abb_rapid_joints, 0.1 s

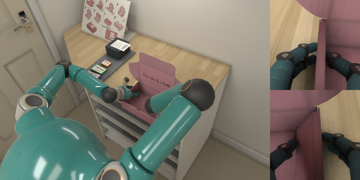R joints 144 46 -133 121 47 -48 -143, 548 -99 24, 60 3 -80, 1 -100 -4, 47, tips 0 -40 145, 12 19 146, -12 31 146. L joints 88 56 -74 128 -159 94 5, 547 127 28, 78 7 -62, 6 -100 -5, 4, tips 0 19 144, 12 -2 147, -12 -2 144. Torso joints 383. Base. Camera -26 -443 913, 48 47 -74, 62 -78 -10
T_ROB_R: MoveAbsJ [143.7,46.1,-132.7,121.1,47.5,-48.3,-143.3], vmax, fine, tool0;
T_ROB_R: g_MoveTo 47.3;
T_ROB_R: Set_thumb [0.0,-39.6,145.3];
T_ROB_R: Set_index [11.5,18.7,145.7];
T_ROB_R: Set_middle [-11.5,30.9,145.8];
T_ROB_L: MoveAbsJ [88.3,55.5,-73.9,128.1,-159.1,93.8,4.7], vmax, fine, tool0;
T_ROB_L: g_MoveTo 3.5;
T_ROB_L: Set_thumb [0.0,18.6,144.2];
T_ROB_L: Set_index [11.5,-1.8,147.2];
T_ROB_L: Set_middle [-11.5,-2.3,143.8];
Set_torso [383.0];
Set_base [0.0,0.0,0.0];

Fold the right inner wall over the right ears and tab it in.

T_ROB_R: MoveAbsJ [144.0,46.2,-133.2,121.1,47.9,-48.3,-144.1], vmax, fine, tool0;
T_ROB_R: g_MoveTo 15.1;
T_ROB_R: Set_thumb [0.0,-18.5,140.7];
T_ROB_R: Set_index [11.5,5.0,141.2];
T_ROB_R: Set_middle [-11.5,16.0,142.7];
T_ROB_L: MoveAbsJ [87.0,54.9,-76.3,128.0,-164.1,94.1,5.8], vmax, fine, tool0;
T_ROB_L: g_MoveTo 0.0;
T_ROB_L: Set_thumb [0.0,-1.5,135.3];
T_ROB_L: Set_index [11.5,17.9,135.4];
T_ROB_L: Set_middle [-11.5,9.1,138.4];
Set_base [0.0,0.1,0.0];
